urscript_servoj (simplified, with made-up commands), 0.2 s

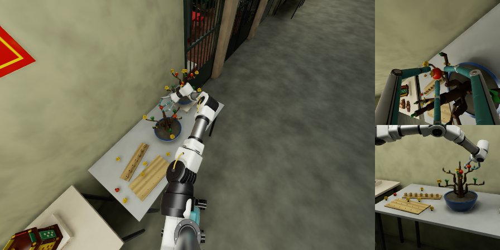R joints 60 110 -115 63 12 58 -103, 292 -814 321, 74 20 -64, -66 6 -75, 41, tips 0 -28 199, 23 13 199, -23 13 199. Torso joints 525. Base. Head -83 58. Camera -22 -84 1255, 6 -52 -85, -99 -12 0
servoj([1.0557, 1.9164, -2.0008, 1.1061, 0.2111, 1.0175, -1.8063])
rq_move(196)
set_thumb([0.000, -0.028, 0.199])
set_index([0.023, 0.013, 0.199])
set_middle([-0.023, 0.013, 0.199])
set_torso([0.525])
set_base([0.000, 0.000, 0.0000])
set_head([-1.4553, 1.0083])

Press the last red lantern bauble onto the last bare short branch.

servoj([1.0553, 1.9169, -1.9999, 1.1059, 0.2108, 1.0181, -1.8058])
rq_move(192)
set_thumb([0.000, -0.028, 0.200])
set_index([0.024, 0.014, 0.199])
set_head([-1.4536, 1.0083])
